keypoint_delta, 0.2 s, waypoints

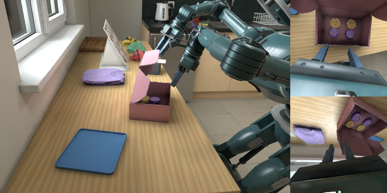R 80 267 1056, -56 81 -18, 47 12 -88, 30. L 136 337 860, -39 91 13, 27 -2 96, 62. Base. Camera 488, 2 43 90, 100 -4 0

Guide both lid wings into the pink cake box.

R500500500 L506476444504497507483493515 B500500500
